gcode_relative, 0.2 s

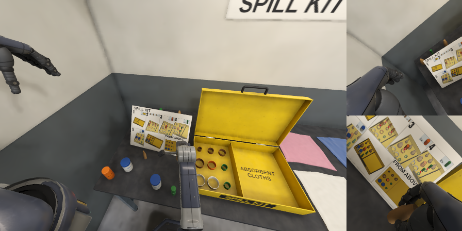R 458 42 137, 0 0 -100, 98 18 0, 23, tips 15 26 124, 24 65 125, 6 64 125, -10 42 56, -22 41 51. L 373 487 596, 0 0 -100, -100 0 0, 96, tips 15 12 123, 21 -106 124, 4 -106 125, -13 -107 122, -28 -104 102. Base. Head 10 42. Camera 115 18 755, 73 13 -67, 18 -98 0

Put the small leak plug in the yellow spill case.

T1 G91 G1 X5.2 Y-10.2 Z29.0 A0.0 B0.2 C-0.3 S8.1
T1 M100 (thumb) -1.0 -0.2 -0.4
T1 M100 (ring) -0.3 1.2 -0.6
